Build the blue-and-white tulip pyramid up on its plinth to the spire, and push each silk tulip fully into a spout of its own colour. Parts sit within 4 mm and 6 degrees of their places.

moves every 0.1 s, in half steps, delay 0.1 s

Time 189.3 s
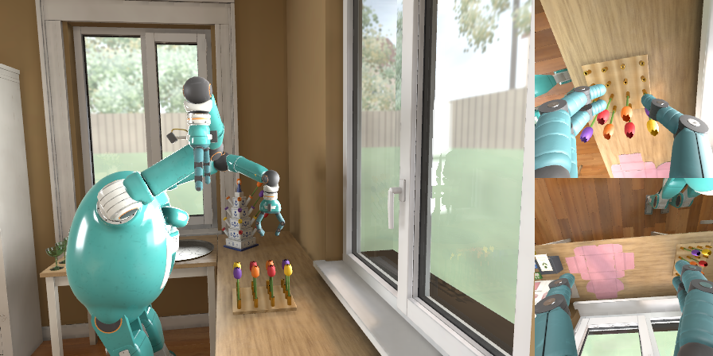C507 R455529473499600500490500600126t500425646i512574647m488574647e451506539 L501602610496600504598504482045t500532645i512469646m488469647e447524656

L496544411495558497500
L494540425495552497500
L493532449496540498500
L495526471496526498500e505510483
L498514488499512498500
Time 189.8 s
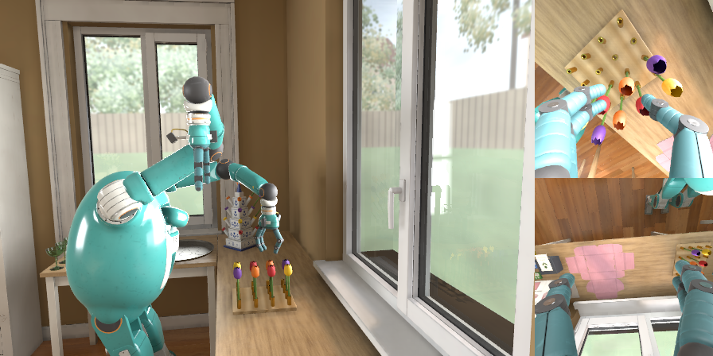C507 R455529473499600500490500600126t500425646i512574647m488574647e451506539 L500612590499600501579501439045t500532645i512469646m488469647e453533644

hold
L500500500500500500500
L500500500
L500504500
L500518500
L502534499
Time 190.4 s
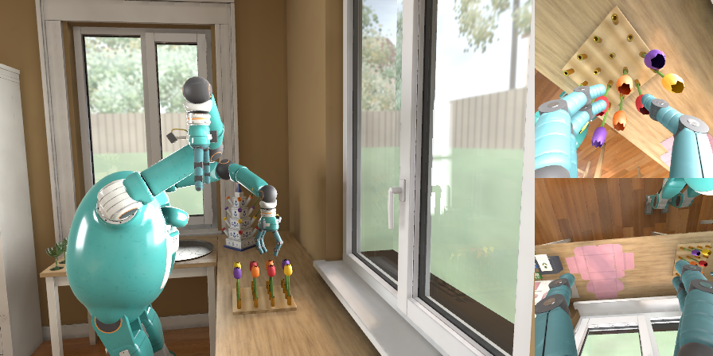C507 R455529473499600500490500600126t500425646i512574647m488574647e451506539 L500614589500600500577500436045t500532645i512469646m488469647e453533643

L502546499
L503548500t500498500i500503500m500503500
L503540500t500497500i500502500
L500532500
L500516500t500496500i500504500m500505500
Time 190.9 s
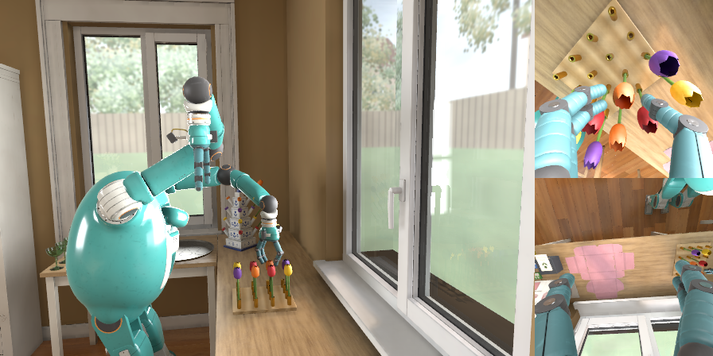C507 R455529473499600500490500600126t500425646i512574647m488574647e451506539 L500625588500600500577500436043t500530645i512470646m488471647e454540641

Lt500496500m500505500
L500500500t500496500i500504500m500505500
Lt500496500i500504500m500505500
Lt500496500i500504500m500505500
Lt500496500i500504500m500505500
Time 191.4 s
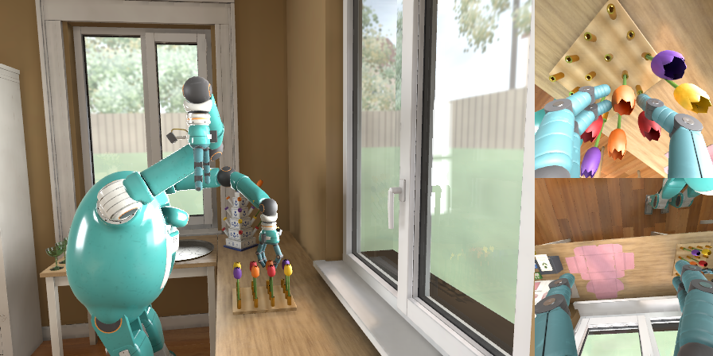C507 R455529473500600500490500600126t500425646i512574647m488574647e451506539 L500627588500600500577500436031t500524645i512475646m488478646e454541641

Lt500496500i500504500m500505500
Lt500501500i500504500m500501500
Li500504501
Li500504500m500500499
Li500504500
Li500505500
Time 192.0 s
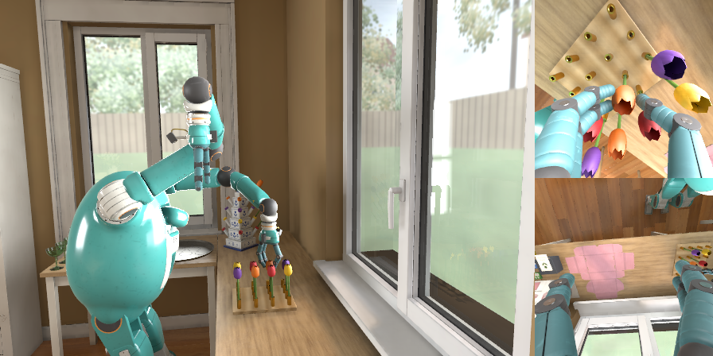C507 R455529473499600500490500600126t500425646i512574647m488574647e451506539 L500627588500600500577500436026t500524645i512481647m488480647e454541641

Lt500495499i500503499m500504499
Lt500490497i500505498m500507498
Lt500492498i500504498m500506499
L500496500t500492498i500505498m500505499
L500474500t500491498i500507498m500506499
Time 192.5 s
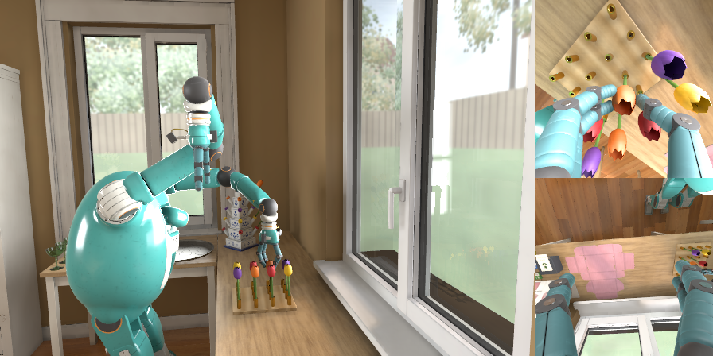C507 R455529473499600500490500600126t500425646i512574647m488574647e451506539 L500627588500600500577500436023t500523645i512483646m488482646e454541641

L500450500t500489497i500508497m500508498
L501436504500502500500
L501434514501506502500i500509497m500509497
L505434547507518502500
L507438582511530501500
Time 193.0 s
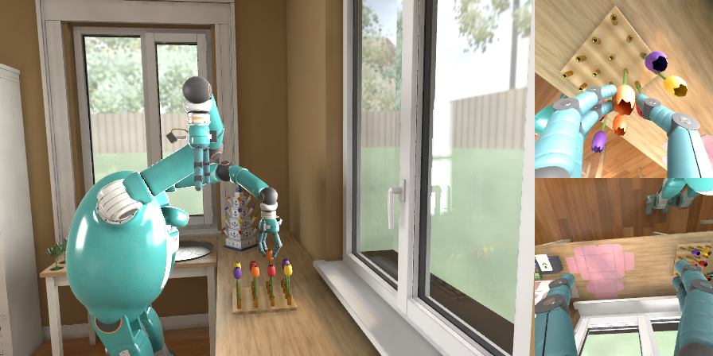C507 R455529473500600500490500600126t500425646i512574647m488574647e451506539 L500614590500600501576500435022t500522645i512483646m488482646e453534643

L506442603512536503500
L502444614514536504500
L498444617514534504500
L494446617512532506500
L490448618513532507500e462468558
